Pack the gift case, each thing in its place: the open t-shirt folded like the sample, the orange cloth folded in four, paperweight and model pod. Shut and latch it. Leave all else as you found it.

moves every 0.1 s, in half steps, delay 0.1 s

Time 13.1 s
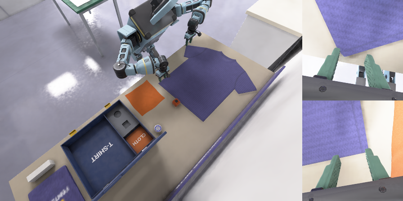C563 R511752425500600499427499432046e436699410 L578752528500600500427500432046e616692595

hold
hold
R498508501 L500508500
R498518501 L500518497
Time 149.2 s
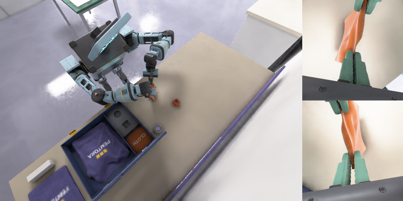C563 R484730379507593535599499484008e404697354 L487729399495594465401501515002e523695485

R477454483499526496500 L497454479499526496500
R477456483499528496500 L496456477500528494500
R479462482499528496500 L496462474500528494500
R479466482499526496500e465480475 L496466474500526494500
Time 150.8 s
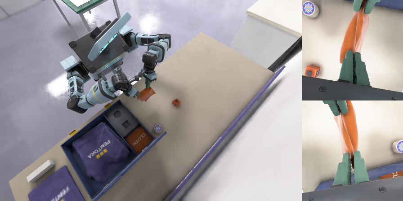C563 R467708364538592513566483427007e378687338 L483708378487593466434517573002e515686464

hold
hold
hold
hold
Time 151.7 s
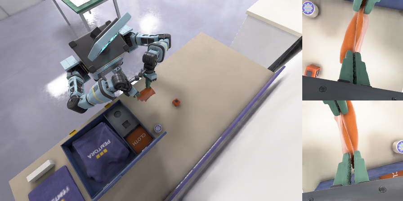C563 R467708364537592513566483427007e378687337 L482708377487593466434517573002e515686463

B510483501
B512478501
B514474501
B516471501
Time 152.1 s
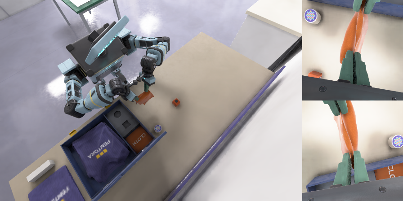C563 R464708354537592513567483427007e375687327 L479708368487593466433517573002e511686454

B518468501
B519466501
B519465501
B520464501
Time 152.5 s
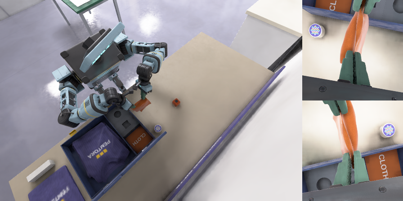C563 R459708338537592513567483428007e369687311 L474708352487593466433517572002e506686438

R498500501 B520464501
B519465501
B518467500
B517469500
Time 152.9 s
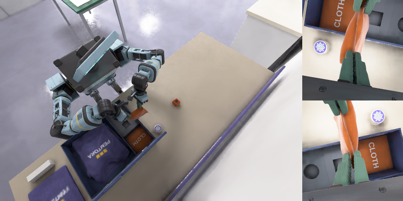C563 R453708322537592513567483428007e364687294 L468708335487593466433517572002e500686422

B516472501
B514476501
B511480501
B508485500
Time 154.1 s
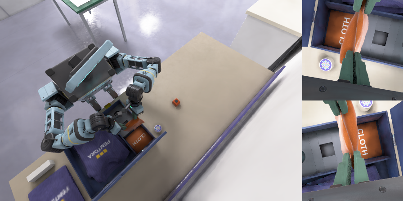C563 R448708307537592513567483428007e359687280 L463708321487593466433517572002e495686407

hold
hold
R500500500
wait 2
R501500492499502498500 L502500493499502498500
R504500483496502498500 L504500483497502497500
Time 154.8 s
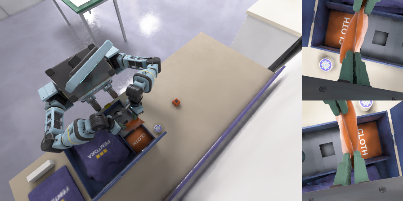C563 R448708307538592513567483428007e359687280 L463708321487593466433518572002e495686407

R504502475493502495500 L506502473495502494500
R508504469492500494500 L509504468493500492500
R509506465492500494500 L509506465493500492500
R512506465492500494500 L511506467491500492500
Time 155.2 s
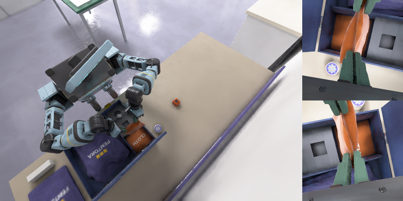C563 R450709301541591508565476428007e357688279 L465709314491592462435523572002e493686403

R513508467491500492500 L513508470489500491500
R515510468489500491500 L516510470489500491500
R516510470489500491500 L519512470491500489500
R519514470489500491500 L519514470491500489500
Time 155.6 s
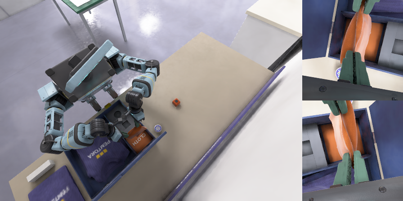C563 R453711294547588501564467430007e357690278 L468711307498590455437533570002e492688401

R522520470488500489500 L522520470488500489500
R523528472487500488500 L523526472487500488500e503510500
R523532472487500488500e493514495 L523532472487500488500
R522534473487500488500 L522534473487500488500
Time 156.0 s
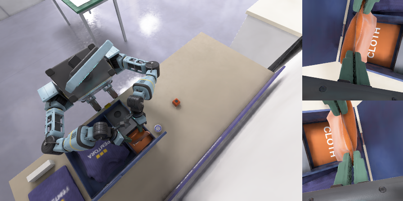C563 R458717287554584493560455434006e356694277 L473716301505585448440545566002e493690401

R520534477488500489500 L520536477488500489500
R518536479492500491500 L520534480489500491500
R517536480492500491500 L518536481492500491500
R514536482492500494500 L515538484493500492500
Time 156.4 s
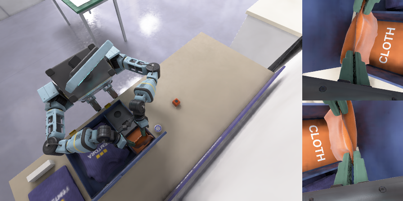C563 R463725282561578487556445438006e355699277 L478725295512580441444555562002e493696401

R511530488493500495500 L511530488493500495500
R508522493 L508522493
R503512497499500498500 L503510497499500498500
hold
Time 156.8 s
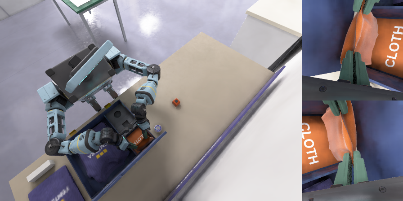C563 R464729281562577485555443439006e355702277 L479729294514578439445557561002e494699401

R499500498
L500500500
hold
hold
hold
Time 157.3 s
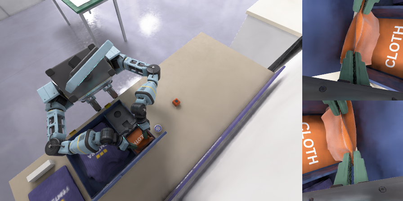C563 R464729280562577485555443439006e355702276 L479729294514578439445557561002e494699401

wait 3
R498504501 L498504501
R498510504501500502500 L498510504501500502500
R495518507503500503500 L495518507504500502500
R492522509504500505500 L492520509505500503500
R488522511507500505500 L491522511507500505500
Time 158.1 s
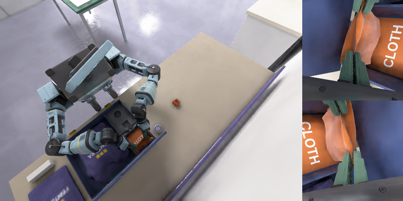C563 R463733282561578486556445438006e355703276 L478733295512580441444555562002e494700401

R488524513508500506500 L489524512507500505500e500498500
R488524513509500508500 L488524513508500506500
R488524513508500509500 L488522516509498508500
R486524515511500509500 L486526518512500511500
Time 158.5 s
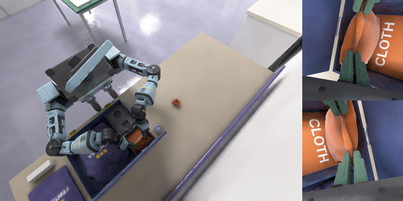C563 R461737284557581491559451435006e354705276 L476737298509583445442549565002e494701401

R485526519513500512500 L485526519514500509500
R482524519513500512500 L483524517515500511500
R482524521513500512500 L483524520516500512500
R480524520513500512500 L483522520513500512500
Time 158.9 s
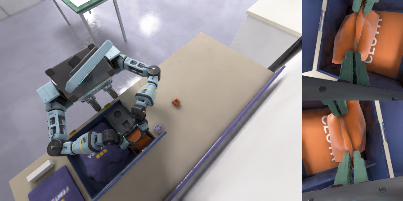C563 R457743288550586498562463431006e354707276 L472743302502589454438537569002e494703401

R483524520513500512500e500500500 L482522521515500511500
R480522520515500514500e500500500 L482524521515500511500
R480522520513500512500 L480524520515500511500
R482522521513500512500 L480522520514500509500
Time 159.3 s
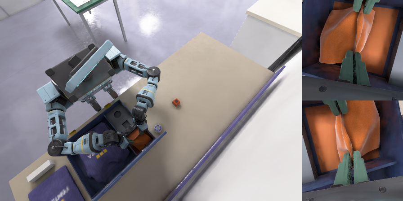C563 R453748293541591509565477428006e354708276 L468748307493593465435522572002e493705400

R482522521513500512500 L482520521514500509500
R483520520512500511500 L483520520514500509500
R483520517511500509500 L485520519514500509500
R485518516508500509500 L486518518512500508500
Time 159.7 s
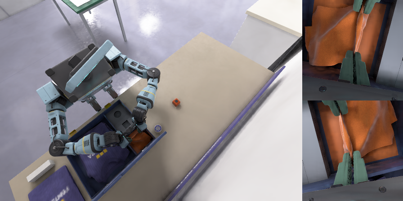C563 R449752297534593516567488426006e355711277 L464752311487596473434512574002e493707399

R486516515507500508500 L486516515510500505500
R489512512505500506500 L489514512508500503500
R492510507505500503500 L492510509505500503500
R495506504503500503500
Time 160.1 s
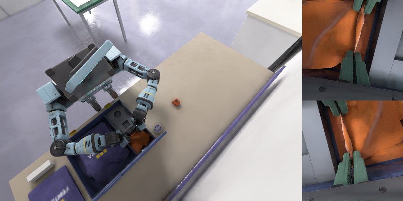C563 R447756300529593521567495426006e354713277 L462756314484597480433504574002e492709399

R498502501501500502500
hold
hold
R499492498 L500492500
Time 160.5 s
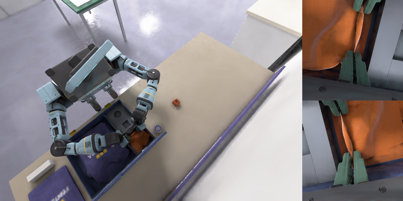C563 R446756300529593522567497426006e354713277 L461756314483597480433504574002e492709399

R499482498 L500482500501500502500
R500470500501500502500 L500472500
R498464501 L498466501503500500500
R497460500501500502500 L497460500504500502500e496472493
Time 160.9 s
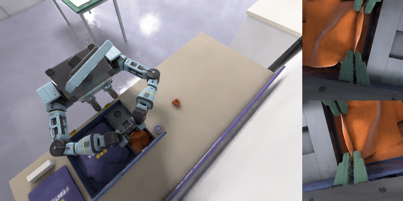C563 R446750300528593523567498426006e355710277 L461750314483597481433503574002e492706398

R497460500503500503500 L497460500
R497458500 L496460501501500502500
R497460503501500502500 L495460504503500503500
R494458505501500502500e499472498 L495456504
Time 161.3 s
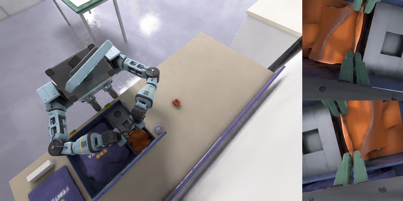C563 R445740301527593524567500426006e356706277 L460740314481597483433500574002e492701397

R492456507503500503500 L494458505501500502500
R489456509 L489458509503500503500
R488458511503500503500 L488456513
R485460513 L486460515503500500500
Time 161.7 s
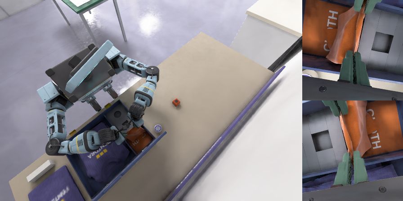C563 R443732303525593525567502426006e356701277 L458732316479596484433498574002e491697397

R485462516501500502500 L485462516503500500500e500472506
R483468517501500502500 L483466517503500503500
R482472519503500500500 L485472519
R480478523 L480478523
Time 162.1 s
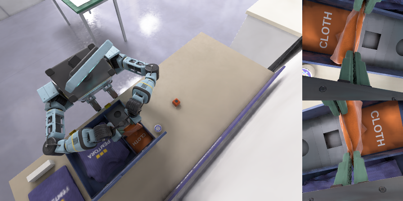C563 R439725306525593527567503426006e354697276 L455725320478596485433497574002e492692399

R479480524501500502500 L479480524503500500500
R477482525 L477484525
R477484525501500502500 L476486527501500502500
R479490521 L480490523
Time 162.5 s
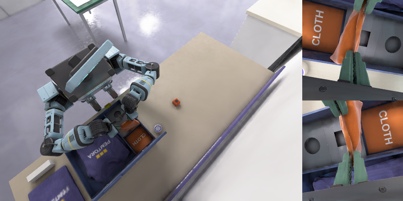C563 R434721312524593527567504426006e352696276 L449721325478597486433496574002e492691401

R485494516501498502500 L486494518501500502500
R492498509 L492498509
hold
hold
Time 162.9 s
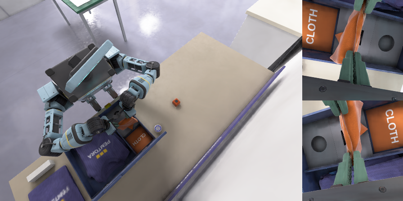C563 R432720314523593528567505426006e351696275 L448720328478597486433495574002e493691401

hold
hold
hold
hold
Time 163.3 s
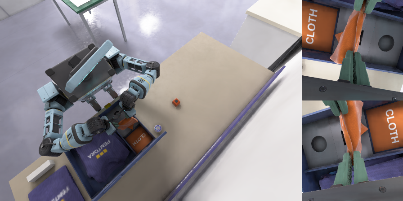C563 R432720314523593528567505426006e351696275 L448720328478597486433495574002e493691401

hold
R497496500502500496500 L497492500502500499500
R495492497505502493500e482498495 L493484498502502496500
R490488495506502489500 L490476495502502493500
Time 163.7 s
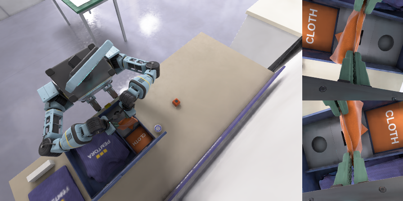C563 R432719314527592530567505426006e349696275 L447718328480597487433496574002e492689400

R489486496507500486500 L490474495503500492500e485468486
R489490496508500485500 L490474495503500492500e484470485
R492494497509500486500 L490478495503500492500e484474485
R492498497509500486500 L489484494505500490500e483478483
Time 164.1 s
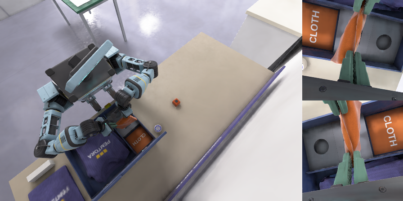C563 R430717313536586535567502426006e342698273 L444712326486598490433498574002e489684397

R492498497509500486500 L489482494505500490500
R489502496512500487500 L488486495508500491500
R492502497511500485500 L488486495508500491500
R492506497511500485500 L486490493506500489500
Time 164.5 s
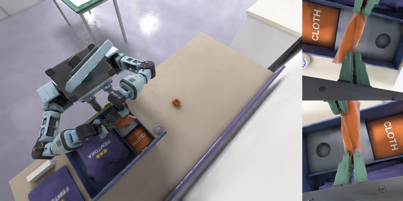C563 R428717313544580541567501426006e335703272 L442710325492600494433499574002e484679392

R492506497512500484500 L488488492508500488500
R492504497511500488500 L489490494508500491500
R493504498508500491500 L490494495506500492500e478476487
Le488482495
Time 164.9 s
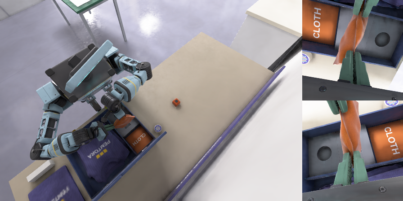C563 R426718312552572547567500426006e328709271 L439708324500600500433500574002e479674388

R500500500502500499500 L499498498
R500500500
L500500500
hold
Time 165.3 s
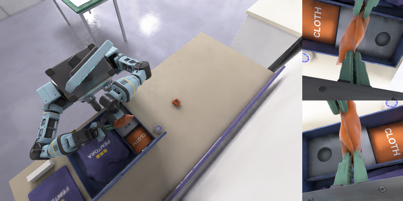C563 R426718312552571547567500426006e328709271 L439708324500600500433500574002e478674387

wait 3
R499506496 L500504497
R496512493499500498500 L499510493
R497518487 L497518487
R497520484499500498500 L497520484499500498500
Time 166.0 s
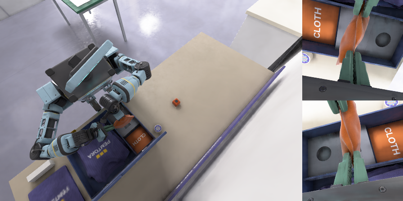C563 R426720310553571547567499426006e326710272 L439710322500600500433500574002e478675386

R500522482497500500500 L501522483496500498500
R504524480494500500500 L505526482494500500500
R511526479494500500500 L510526481
R516526478494500500500 L517526480494500500500
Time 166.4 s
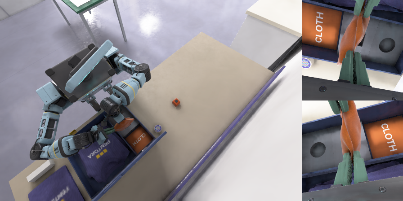C563 R426725307553572545567497426006e325713272 L439715319501600497433503574002e478678385

R521524479494500500500 L523526480493502501500
R526522478493500501500 L527524479491502502500e512512508
R529520475493500501500 L531524478491500502500
R530518474492500499500 L534524475490500501500
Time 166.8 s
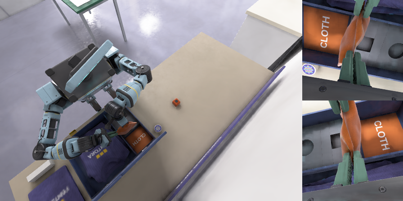C563 R431730302553574542567494426006e330714272 L445720314500600492433506574002e480682386

R533522474490502501500 L536526477490500501500
R534522475487502501500e528496502 L537526478487500501500
R536522477487502501500e528494502 L540528478487502501500
R538520477486500499500e532496503 L541528480486502499500
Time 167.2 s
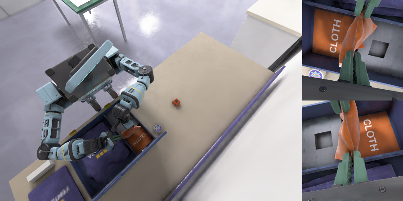C563 R439734296553577536567488426006e336714273 L453726309499599483433512573002e484687388

R540520478486500499500e534500505 L541528480486502499500
R538520477486502499500e531498505 L539526481486502499500
R537522478483504499500 L539530481486502499500
R535520480483504499500 L538528480485502498500
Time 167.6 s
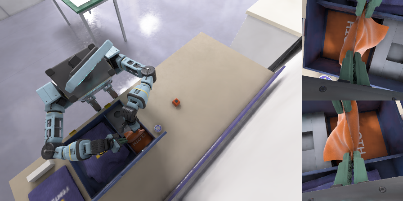C563 R448740291554580526566479428006e344713274 L463733304500596472435521573002e487692392

R534520478486502499500 L537528481486502496500
R533518479483502499500 L535528482486500496500
R529518482483504499500 L531528484488500495500
R527518482484504500500 L529526485488502495500e508514509
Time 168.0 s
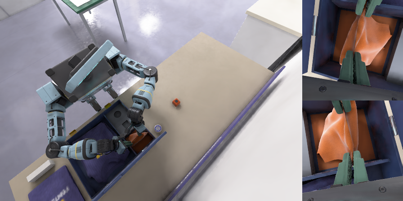C563 R455743287555582516564471429006e350713275 L470739300502593464436529571002e490697395

R525518483487502501500 L526524485490502495500e506510510
R525516483487504501500 L526522485492500497500
R519514486487504501500 L521522487493500495500
R516512488490502501500 L516518488493500495500
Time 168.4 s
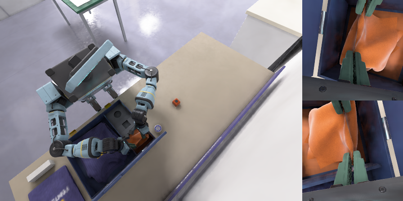C563 R461747284555583506563464431006e354713277 L476744297504590457437536569002e491700396

R512510492493502501500 L511514491
R508508493494502502500 L508510493497500497500
R503504497496502501500 L503506497
hold
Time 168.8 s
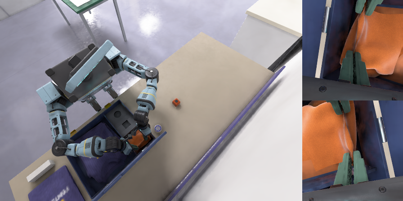C563 R463749282554584501562461432006e357713278 L478747295507589455438539568002e491701396

R500500500
hold
R500498500 L500498500
R497492503503500500500 L498490501501500502500
R495484504506498500500 L495482504503500503500
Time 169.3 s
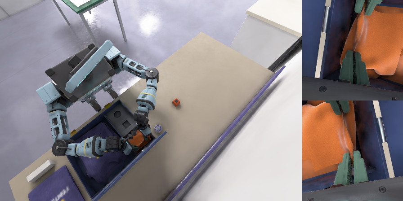C563 R463748282554584501562461432006e356713278 L478746295506589455438539568002e491701396

R492474507507498499500 L492472507504500502500
R491468508508498501500 L491464508507500502500
R488464511511498501500e490482495 L487458509510498502500
R484462512513496499500 L484456512510498502500
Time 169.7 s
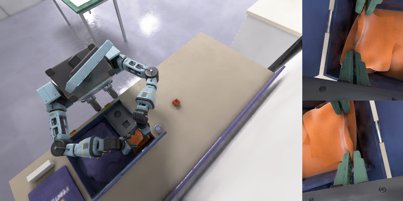C563 R461743284554584507563465430006e355710277 L476740297505591459437535570002e490697394

R482460513513496499500 L482454513511498501500
R482460516513496499500 L481456514513498502500e488462489
R480462517516498500500 L479454516513498502500e485460489
R476462518517498498500 L476452518514498501500e484466488
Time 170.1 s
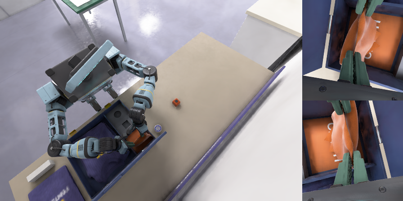C563 R456733287554582518565473429006e352708276 L471729300504595468435527571002e487689392

R473460521519496497500 L472450519516498500500
R472462522520496496500 L470452521517496498500
R469464525520496496500 L467452521519496497500
R467466526520496496500 L466452522519498497500
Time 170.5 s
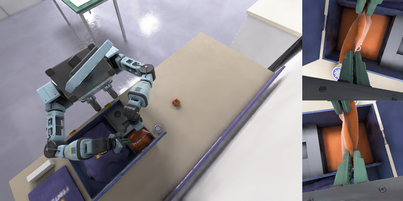C563 R450725292556577531566481427006e347708274 L464718305505598480434518573002e482682388

R469468525520496496500 L464456523519498497500
R469472525520498496500 L466462522517498498500
R470478524517498495500 L467468521516498497500
R472484522517498495500e469506495 L468472518514498498500
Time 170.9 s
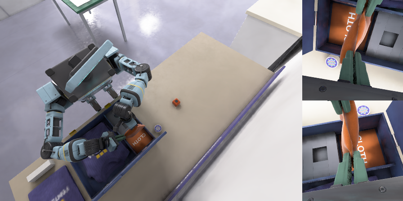C563 R443719297558570542567490426006e340711273 L457710310507599493433510574002e476676384

R472486522516498494500 L468474518514500498500
R470486521514498495500 L468478518513500497500e475476490
R472488519514500495500 L468478518513500497500e473468494
R473488521514500495500 L471482518513500497500e472466495
